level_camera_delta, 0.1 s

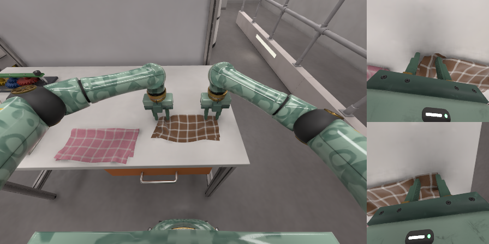R 127 461 393, 1 100 -1, 100 -1 0, 39. L -96 461 389, 1 100 0, 100 -1 2, 40. Base. Head 0 52. Camera 1326, 0 79 62, 100 0 0

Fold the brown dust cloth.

R500493500500500500501 L500492500500500500499 B500500500
